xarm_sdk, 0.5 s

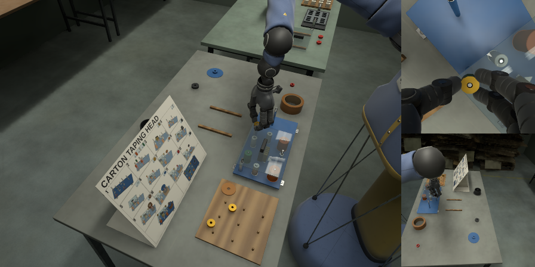R 591 -89 98, 0 0 -100, -48 88 1, 16, tips 0 -20 176, 15 18 178, -15 18 178. Base. Camera 760 756 903, 5 -69 -73, -100 -8 0
arm.set_servo_cartesian([591.0, -88.5, 98.5, 179.7, -0.1, -151.3])
arm.set_gripper_position(90)
arm.move_thumb(0.0, -20.2, 175.9)
arm.move_index(15.2, 18.4, 177.9)
arm.move_middle(-15.2, 18.5, 178.4)
base.move(0.0, 0.0, 0.0)

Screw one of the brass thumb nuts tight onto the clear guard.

arm.set_servo_cartesian([588.4, -89.0, 98.4, 179.9, -0.3, -205.5])
arm.set_gripper_position(8)
arm.move_thumb(0.0, -8.2, 171.4)
arm.move_index(15.2, 8.4, 174.5)
arm.move_middle(-15.2, 6.5, 174.5)
